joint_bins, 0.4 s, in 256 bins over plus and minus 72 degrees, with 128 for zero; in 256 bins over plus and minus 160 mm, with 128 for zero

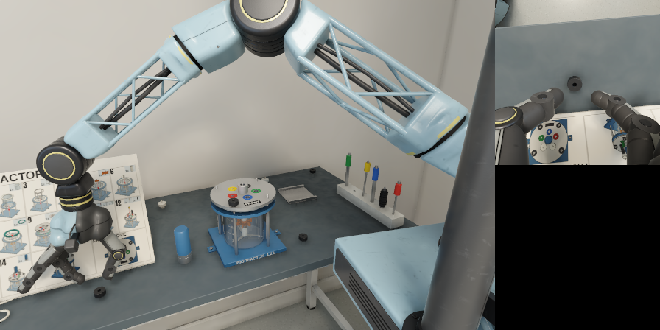R joints -51 50 30 83 -28 51 -5, 329 737 66, 0 4 -100, -5 100 4, 36, tips 0 -31 176, 30 124 157, 0 29 178, -30 125 157. Torso joints 452. Base. Camera -278 473 535, 92 -15 -37, -18 -98 -4

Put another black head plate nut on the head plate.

128 129 128 128 128 127 128 61 128 128 128 128 128 128 128 128 128 128 128 128 128 128 128 128
